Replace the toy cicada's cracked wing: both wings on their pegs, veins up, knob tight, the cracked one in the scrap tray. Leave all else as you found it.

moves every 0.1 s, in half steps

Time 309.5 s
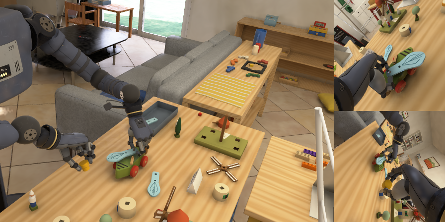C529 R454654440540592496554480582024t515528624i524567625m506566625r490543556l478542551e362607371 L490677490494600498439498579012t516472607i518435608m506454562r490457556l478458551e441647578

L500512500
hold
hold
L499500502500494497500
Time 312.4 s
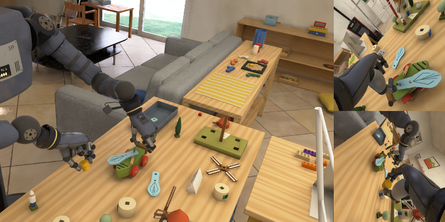C529 R454654440540592496554480582023t516528624i524567625m506565625r490543556l478542551e362607371 L498669483504600504420501560021t517479606i517427608m506457574r490460565l479461559e445646567

L553502450496464502500
L547512455497464500500e511488433
L538522464497464500500
L532534471496464499500
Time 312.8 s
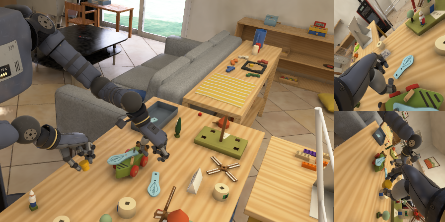C529 R454654440540592496554480582023t516528624i524567625m506565625r490543556l478542551e362607371 L508672474501600503407500536021t517479606i517428608m506457574r490460566l479461559e447644552

L524546478496464499500
L517556485497466500500
L510560490497468500500
L504552495497474500500
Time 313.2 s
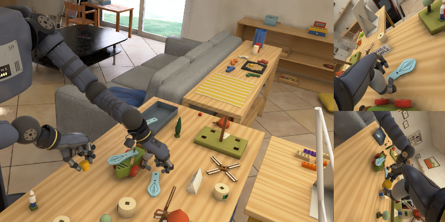C529 R454654440540592496554480582023t516528624i524567625m506565625r490543556l478542551e362607371 L511683471500600501401500514021t517479606i517428608m506457574r490460566l479461559e444646543

L501538498497480500500
L500520500
hold
hold
hold
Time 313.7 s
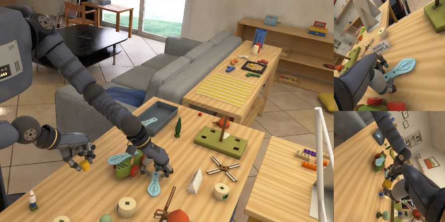C529 R454654440540592496554480582023t516528624i524567625m506565625r490543556l478542551e362607371 L511688470500600499400500506021t517479606i517428608m506457574r490460566l479461559e442647540

L500510503501498498500
L502520504
L500524503
Rt500518495 L500522500
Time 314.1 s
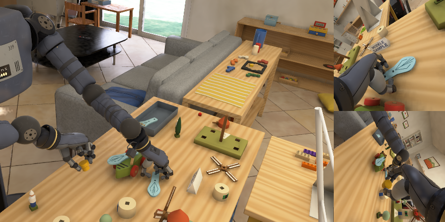C529 R454654440540592496554480582023t516528624i524567625m506565625r490543556l478542551e362607371 L511692471501600500400501505021t517479606i517428608m506457574r490460566l479461559e441648540

L500514500
hold
hold
Lt500495500i500505500
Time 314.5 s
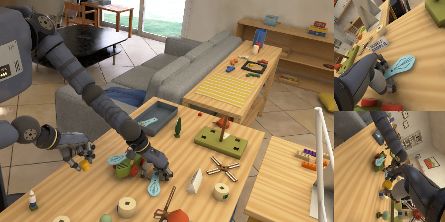C529 R454654440540592496554480582024t515527624i524566625m506565625r490543556l478542551e362607371 L511693471501600500400501505021t517479606i517428607m506457574r490460566l479461559e441648540

hold
hold
Lt501498500i501504500
Li501504500
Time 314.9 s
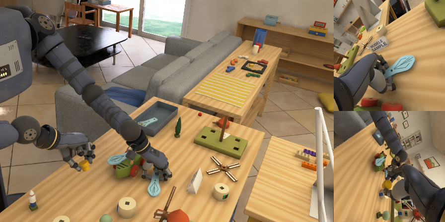C529 R454654440540592496554480582024t515527624i524566625m506565625r490543556l478542551e362607371 L511693471501600500400501505014t517474606i517433607m506457574r490460566l479461559e441648540

Lt501498501i501504501
Lt500501500i499500500
Rt503518495 L500500500t500497499i500503499m500500499r500500499l500500499
L500490500t501492497i501507497m500500497r500500497l501500497
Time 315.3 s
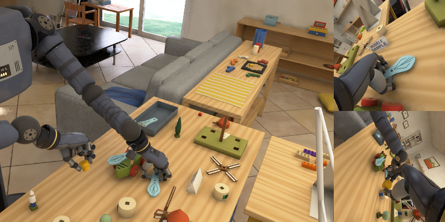C529 R454654440540592496554480582024t515527624i524566625m506565625r490543556l478542551e362607371 L511693471501600500400501505013t517474606i518435607m506457574r490460566l479461559e441648540

L500478500t501489496i502510495
L500470500m500500497r500500497
L500472500t501488496i502512495m500500497r500500497l501500497
L500482500m500500497
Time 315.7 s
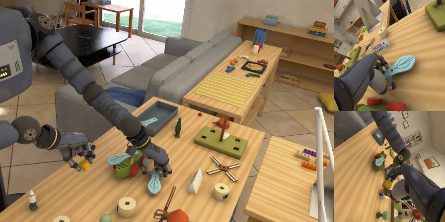C529 R454654440540592496554480582024t516527624i524566625m506565625r490543556l478542551e362607371 L511688471501600500400501505011t517472606i518435607m506457570r490460562l479461556e442648540

Lm500500497r500500497
Lm500500497r500499497l500500498
hold
L500494500m500500497r500499497l500499498
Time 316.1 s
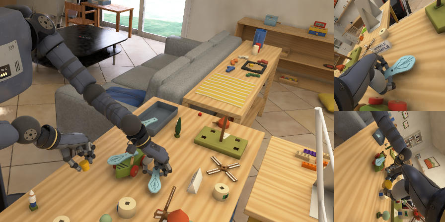C529 R454654440540592496554480582024t516527624i524566625m506565625r490543556l478542551e362607371 L511687471501600500400501505011t517472607i518436608m506457566r490459559l479461553e442647540

L499474502
L496452502e515488507
L487432507499500502500m500499498r499499499l500499499
L476422515
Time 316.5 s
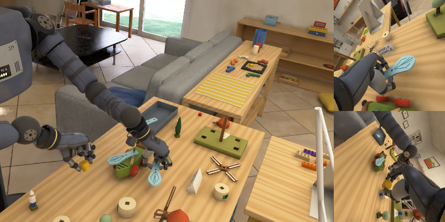C529 R454655440540592496554480582024t516527624i524566625m506565625r490543556l478542551e362607371 L510680471501600500400501505011t517472607i518436608m506457564r490459557l479460552e444646542

L455432526499502502500
L435454539e494516548
L426482544499500502500m500499500r500499499l500499500e493516565
L428502545498500503500e489518564
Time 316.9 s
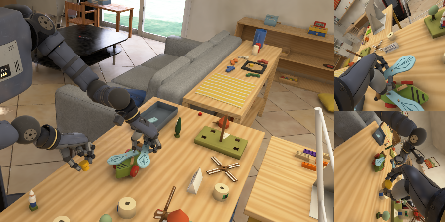C529 R454654440540592496554480582024t516527624i524566625m506565625r490543556l478542551e362607371 L498667479500600498400500505012t517472607i518436608m506455563r490458556l478459551e444648551

L446516534e484520548
L467522520
L484518508
hold
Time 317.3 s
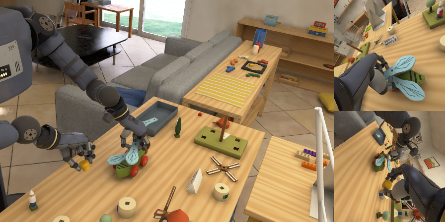C529 R454654440540592496554480582024t516527624i524566625m506565625r490543556l478542551e362607371 L489671484499600497400499505012t517472607i518436608m506455563r490457556l478458551e441651559

hold
hold
L499506502498500499500
L499512502
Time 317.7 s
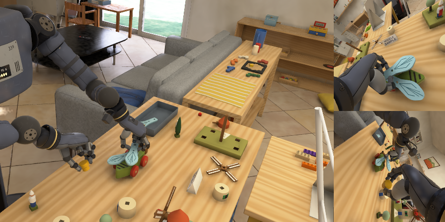C529 R454654440540592496554480582024t516527624i524566625m506565625r490543556l478542551e362607371 L489672484499600497400499505012t517472607i518436608m506455563r490457556l478458551e440652559

L499518502497500500500
L500522500
L499524502
L500522500
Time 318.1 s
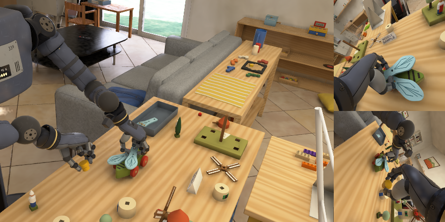C529 R454654440540592496554480582024t516527624i524566625m506565625r490543556l478542551e362607371 L489676484499600496400499505012t517472607i518436608m506455563r490457556l478458551e439653560

L500514500
hold
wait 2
R500500500 Lt500494497i501506497
Lt501500500i500501500
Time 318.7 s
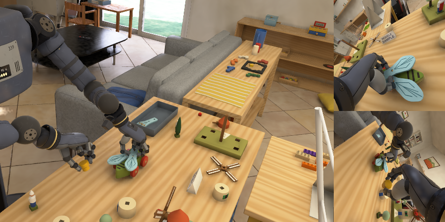C529 R454654440540592496554480582024t516527624i524566625m506565625r490543556l478542551e362607371 L489678484499600496400499505012t517472607i518435608m506455563r490457556l478458551e438654560

Lt500502500i500499500
Lt500503500i500497500
Lt499505501i500496500
R503500502 L500496500t499508500i499492499m500501503r500501502l500501501
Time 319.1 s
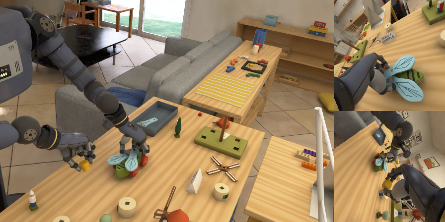C529 R454655440540592496554480582024t516527624i524566625m506565625r490543556l478542551e362607371 L489678484499600496400499505017t517475607i518433608m506455563r490457556l478458551e438654560

R514502518499494504500 L500480500t498514505i498485505m500501506r500503503l500500503
R526506538498488509500 L500462503497502500500t498511505r500502506l500501503
R542510557497480513500 L504460511488506503500m500500506r500501504l501502506
R553512568495476516500 L508466519478510506500i499498501m500500505r500500503
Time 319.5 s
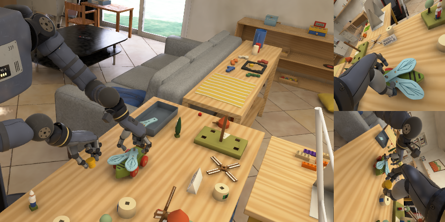C529 R459656447535594498548484586024t516527624i524566625m506565625r490543556l478542551e373608374 L489671485498600492400499507036t515488612i516418613m506456569r490460561l478460555e439653562

R557510577495474519500e612498551 L513480533471514508500t499500500m500501505r500500502l500500503
R558510579497474518500 L517492543468514509500r500500502l500500502
R557510577497474518500 L518500549468514509500r500500502e476500577
R556512575497474518500 L518502549468514509500r500500502e474496576
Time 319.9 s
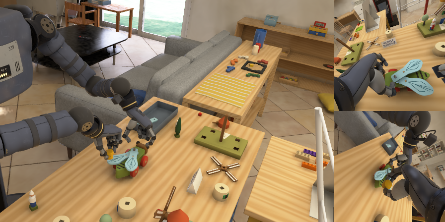C529 R471659464521598501532493595024t516527624i524566625m506565625r490543556l478542551e397609387 L492669492490595471402495518036t515488612i515418613m506457574r490460564l478461559e435653576

R557512574497474518500 L520502550470514507500r500500502l501500501
R557514577497474518500 L521502549470514507500
R556512575497476518500 L519504545468514509500r500500501
R552512570498478516500 L516510542468512509500
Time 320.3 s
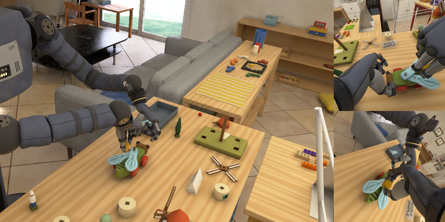C529 R483662480507600501513498599024t516527624i524566625m506565625r490543556l478542551e416611410 L496669502480585451405495530036t514488612i515418613m506457574r490460566l479461560e430652589

R542508554497482510500 L512520534468512509500
R528506536498488506500 L509528524468514509500
R515502517499494504500 L507538513470514507500
L504542505472512507500
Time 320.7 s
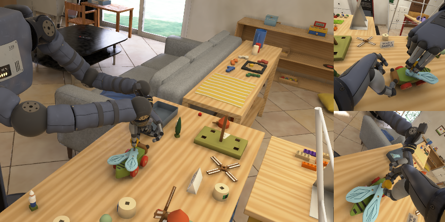C529 R489663489500600500503500600024t516527624i524566625m506565625r490543556l478542551e424610427 L498673507471572437408497539036t514488612i515418613m506457574r490460566l479461560e425653593

L500538500478510506500
R500500497500502497500 L500526500484506505500
L500512500490504503500
R498500499500500500500
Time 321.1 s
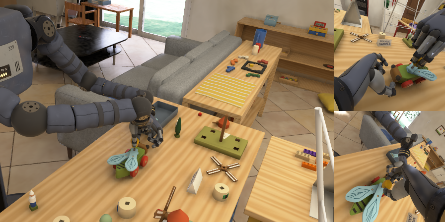C529 R490663489500600500503500600024t516527624i524566625m506565625r490543556l478542551e424610427 L498680507464561429411500545036t514488612i515418613m506457574r490460566l479461560e424656589

hold
L498500499
hold
hold
R502506501 L496506492
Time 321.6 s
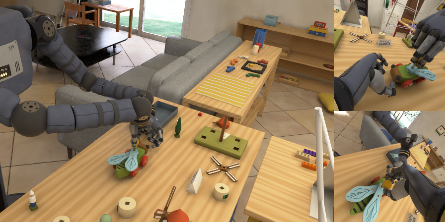C529 R490663489500600500503500600024t516527624i524566625m506565625r490543556l478542551e424611427 L498680507464560429411500545036t514488612i515418613m506457574r490460566l479461560e424656589

R502514501 L491514486
R502516501 L489518481
R501514498 L490516480
R501514498 L492514481
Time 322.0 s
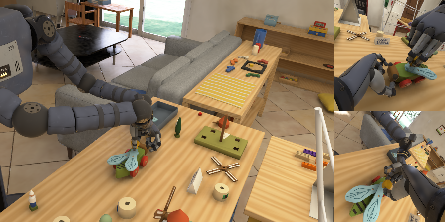C529 R490666489500600500503500600024t516527624i524566625m506565625r490543556l478542551e424612428 L497683504464560429411500545036t514488612i515418613m506457574r490460566l479461560e423658587

R500514500 L492514484
L494508491
hold
hold
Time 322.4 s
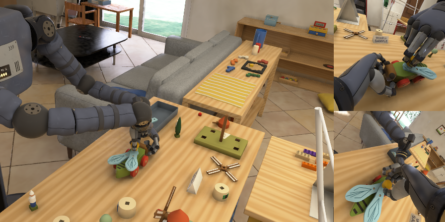C529 R490668489500600500503500600024t516527624i524566625m506565625r490543556l478542551e423613428 L495685501464560429411500545036t514488612i515418613m506457574r490460566l479461560e422659586

hold
R497500500t502523493i498488497m499490497 Lt501495494i501505494
R497498500t502524492m499490496
R497498500i498487496 Li501504496
Lt501501500i501504499
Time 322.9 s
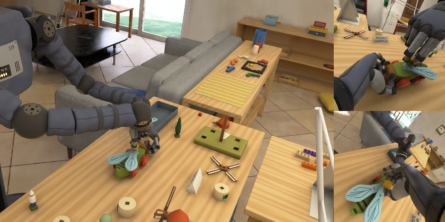C529 R490668489500600500503500600023t515528624i524566625m505565625r490543556l478542551e423613428 L495685501464560429411500545029t515484607i516422608m506457574r490460566l479461560e422659586

R499498502500502500500 Lt500499500i500501500
R499498502500504500500e499494494 Lt501493499i501505499m500500499r500500499l500500499
R497498500500508500500e499494489 Lt501487497i501510497m500500497r500500497l500500497
R498498499500516500500e495498481 Lt501484496i502514495
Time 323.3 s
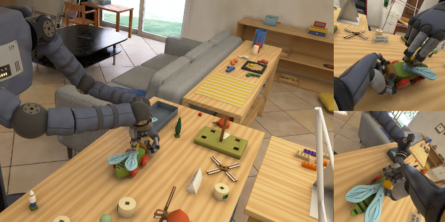C529 R490668489500600500507500600023t515528624i524566625m505565625r490543556l478542551e423612427 L495685501464560429411500545027t516482607i516424608m506457573r490460565l479461559e422659586

R500498500500540500500 Lm500500497r500500497
R500498500499566502500 Lt502485496i503515495m500500497r500500497l501499498
R498498499500576500500e486472446 Lm500500497l501499498
R498500499500574500500 Li502515495m500500497r500500497l501499498
